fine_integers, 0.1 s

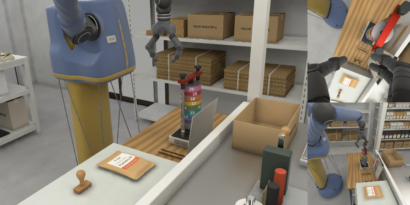R 646 -250 1215, 0 -1 -100, 93 36 0, 61, tips 0 -42 168, 15 41 169, -15 41 169. Base. Camera 1410 -1474 1556, -53 77 -36, 83 55 -4
64586,-24968,121501,17789,25859,-109,6053,0,-4234,16794,1517,4081,16902,-1517,4059,16903,0,0,0

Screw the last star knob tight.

done
